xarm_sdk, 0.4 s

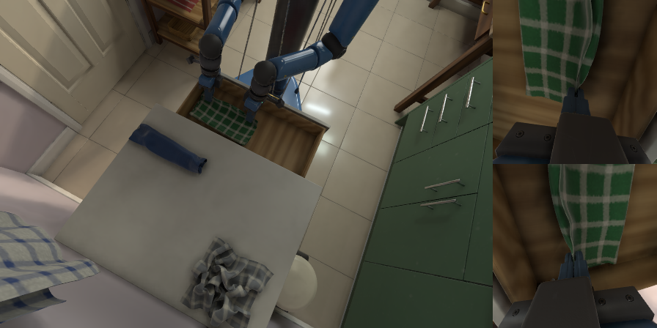R 406 -141 705, 23 2 -97, 97 9 23, 6. L 408 50 705, 22 -2 -97, -97 8 -23, 3. Base. Camera 847 181 1521, -30 -6 -95, -45 89 8
right.set_servo_cartesian([405.6, -141.3, 705.0, 166.7, -0.1, 95.2])
right.set_gripper_position(52)
left.set_servo_cartesian([407.5, 50.0, 705.3, -167.0, 0.2, -94.7])
left.set_gripper_position(31)
base.move(0.0, 0.0, 0.0)

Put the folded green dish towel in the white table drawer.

right.set_servo_cartesian([398.9, -140.4, 700.1, 167.7, -0.2, 95.2])
right.set_gripper_position(65)
left.set_servo_cartesian([401.6, 50.1, 699.9, -168.2, 0.1, -94.7])
left.set_gripper_position(46)
base.move(0.0, 0.2, 0.0)
